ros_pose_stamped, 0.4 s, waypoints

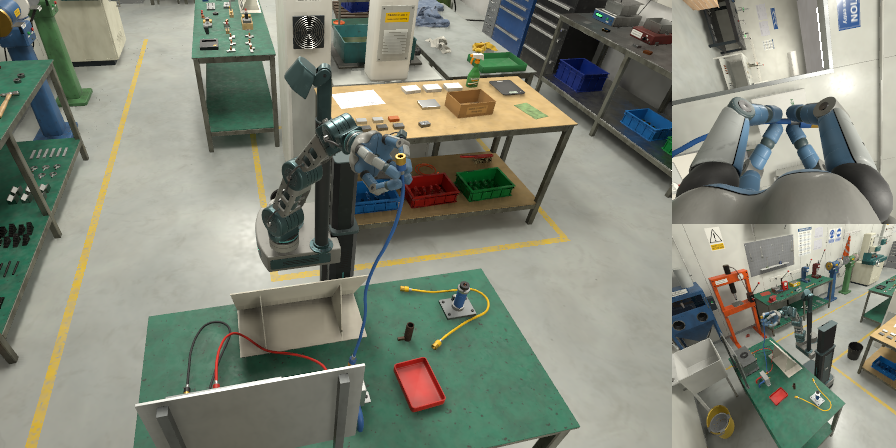R -114 667 755, -25 96 12, 81 14 57, 15, tips 0 -16 155, 17 0 156, 0 17 156, -15 0 155. Base. Camera 194 1364 1271, -19 -73 -66, -98 22 4
pose: {position: {x: -0.1142, y: 0.6672, z: 0.7547}, orientation: {x: -0.227, y: -0.623, z: -0.615, w: 0.426}}
gripper: {position: 0.0145}
thumb: {thumb_x: 0.0000, thumb_y: -0.0162, thumb_z: 0.1551}
index: {index_x: 0.0175, index_y: 0.0000, index_z: 0.1557}
middle: {middle_x: 0.0000, middle_y: 0.0173, middle_z: 0.1557}
ring: {ring_x: -0.0153, ring_y: 0.0000, ring_z: 0.1548}
base: {forward: 0.0000, left: 0.0000, turn_left: 0.000}

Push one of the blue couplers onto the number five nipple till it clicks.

pose: {position: {x: -0.1134, y: 0.6670, z: 0.7547}, orientation: {x: -0.231, y: -0.625, z: -0.612, w: 0.426}}
gripper: {position: 0.0005}
thumb: {thumb_x: 0.0000, thumb_y: -0.0073, thumb_z: 0.1502}
index: {index_x: -0.0009, index_y: 0.0000, index_z: 0.1458}
middle: {middle_x: 0.0000, middle_y: -0.0009, middle_z: 0.1457}
ring: {ring_x: 0.0002, ring_y: 0.0000, ring_z: 0.1461}
base: {forward: 0.0004, left: 0.0000, turn_left: 0.000}
